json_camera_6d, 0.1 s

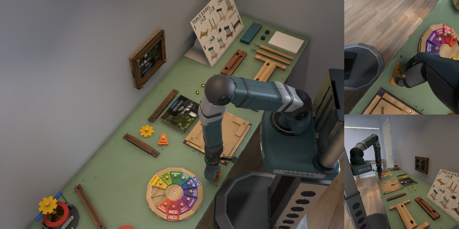R 205 259 1544, 38 8 92, -46 88 11, 0, tips 18 38 124, 18 59 108, 6 44 74. Base. Camera 1424, -3 -60 -80
{"arm": {"position": [0.205, 0.259, 1.544], "rotation": [0.804, 0.463, -0.374, -0.457, 0.883, 0.110], "gripper": 0.000, "thumb": [0.018, 0.038, 0.124], "index": [0.018, 0.059, 0.108], "middle": [0.006, 0.044, 0.074]}, "base": [0.000, 0.000, 0.000]}

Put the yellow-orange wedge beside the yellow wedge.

{"arm": {"position": [0.205, 0.253, 1.537], "rotation": [0.803, 0.462, -0.376, -0.456, 0.883, 0.111], "gripper": 0.000, "thumb": [0.019, 0.046, 0.122], "index": [0.018, 0.060, 0.108], "middle": [0.006, 0.044, 0.074]}, "base": [0.000, 0.000, 0.000]}
